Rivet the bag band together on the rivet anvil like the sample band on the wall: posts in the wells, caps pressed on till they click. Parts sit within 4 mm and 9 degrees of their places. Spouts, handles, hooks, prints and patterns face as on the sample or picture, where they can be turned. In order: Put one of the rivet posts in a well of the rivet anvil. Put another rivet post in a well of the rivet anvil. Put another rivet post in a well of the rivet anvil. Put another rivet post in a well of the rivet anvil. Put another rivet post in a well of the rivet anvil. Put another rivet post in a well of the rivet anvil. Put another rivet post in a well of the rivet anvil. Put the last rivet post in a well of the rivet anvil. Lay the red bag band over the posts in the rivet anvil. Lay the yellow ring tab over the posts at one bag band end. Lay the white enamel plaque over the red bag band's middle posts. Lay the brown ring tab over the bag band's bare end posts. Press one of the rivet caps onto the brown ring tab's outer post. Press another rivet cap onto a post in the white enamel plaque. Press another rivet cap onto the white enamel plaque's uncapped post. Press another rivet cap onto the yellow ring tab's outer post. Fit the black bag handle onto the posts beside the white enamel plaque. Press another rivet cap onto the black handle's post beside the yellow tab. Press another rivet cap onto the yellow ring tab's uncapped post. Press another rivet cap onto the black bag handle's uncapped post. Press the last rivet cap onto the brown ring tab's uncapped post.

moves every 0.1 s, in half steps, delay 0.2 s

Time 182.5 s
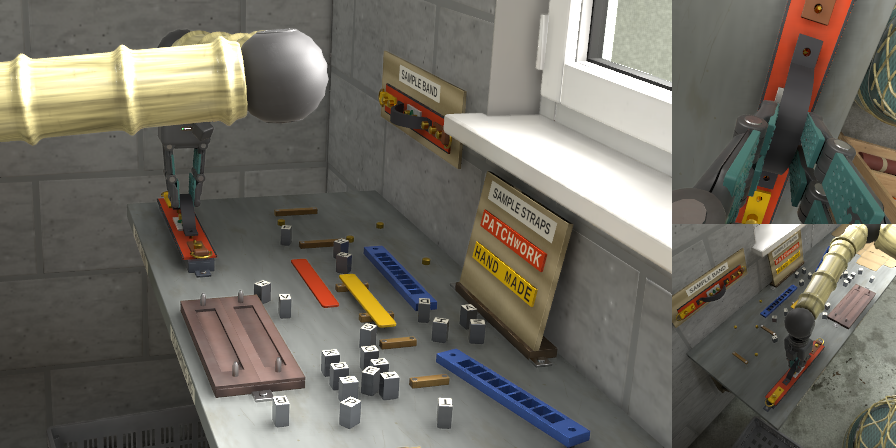C519 R442635678500600500404500472021e486562568

hold
hold
hold
R500500500500500500510
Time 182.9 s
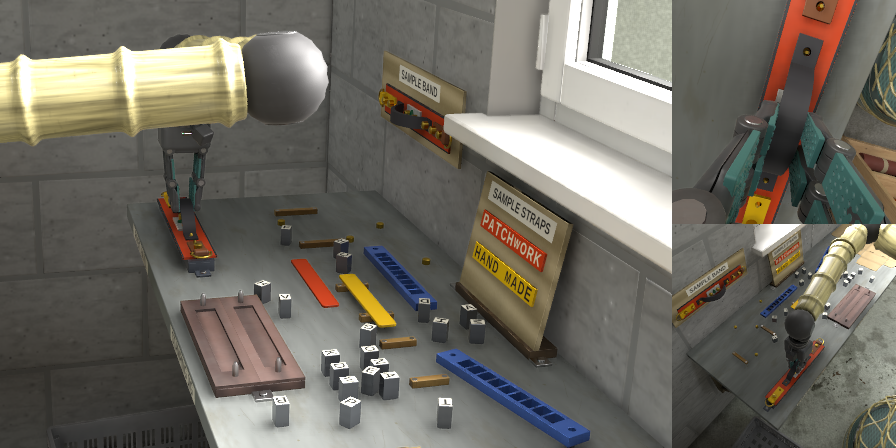C519 R442636678500600500404500472021e486563568

R500500500500500500506
hold
hold
R500488500
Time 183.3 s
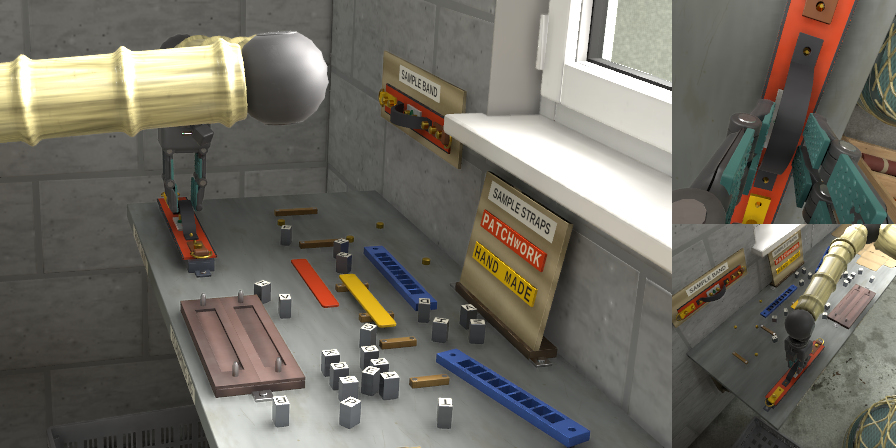C519 R443636678500600501404500472027e486563568

R501472502e499488498
R522464504500502500500e500486490
R562468508500506500500e502488482
R591480512500510500495e502496482
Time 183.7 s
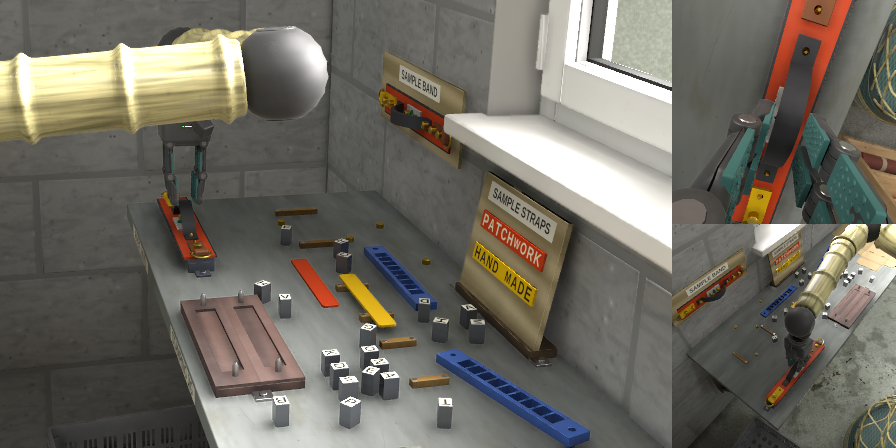C519 R444631678500600501404500473027e486561567

R604496516500510500500e502506486
R606506516500510500500e502508489
R611508515502512499500e501506494
R610508514500512497500e501510502
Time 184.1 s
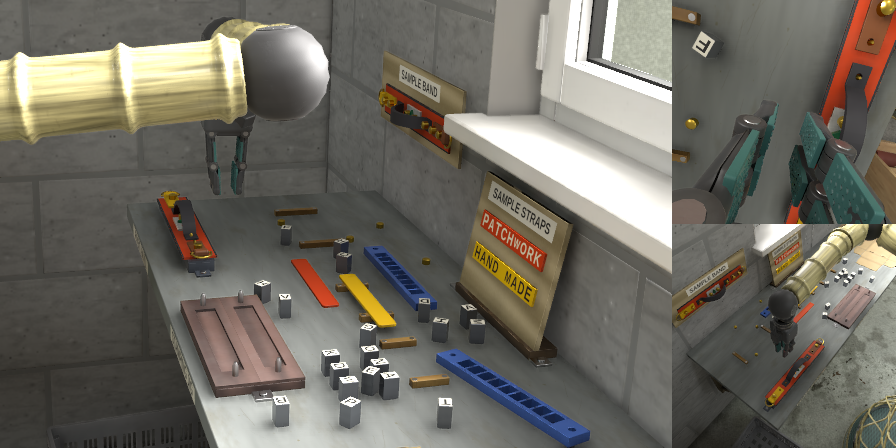C519 R463629681500600500402500479022e486561564

R610508514500512497500e501510504
R608510515500512497500e500510510
R608512515502512499500e500516517
R604520516502512499500e499514523
